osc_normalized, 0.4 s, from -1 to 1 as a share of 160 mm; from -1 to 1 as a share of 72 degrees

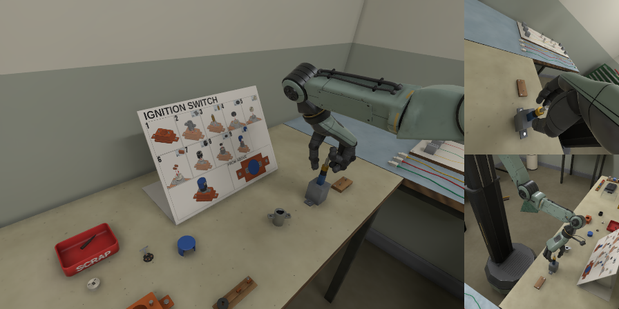R 588 -151 127, 0 0 -100, -63 -78 0, 36, tips 18 29 149, 31 83 150, 9 85 149, -13 49 74. Base. Camera 320 458 508, 63 -58 -52, -65 -76 7

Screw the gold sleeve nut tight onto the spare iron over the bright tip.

[-0.002, -0.001, 0.184, -0.021, -0.030, 0.109, -0.17, 0.008, -0.085, -0.002, 0.000, 0.090, 0.000, -0.001, 0.082, -0.001, 0.000, -0.003, 0.010, 0.000, 0.000, 0.000]
